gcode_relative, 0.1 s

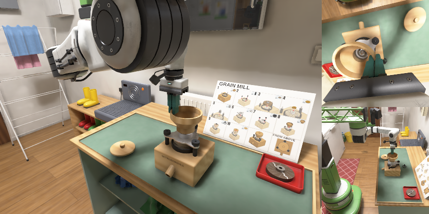R 667 149 246, 0 0 -100, 1 100 0, 7. Camera 149 -194 516, 73 57 -38, 61 -79 -3

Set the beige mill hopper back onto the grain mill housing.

G91 G1 X0.0 Y-0.1 Z-0.4 A0.0 B0.0 C0.0 S0.1
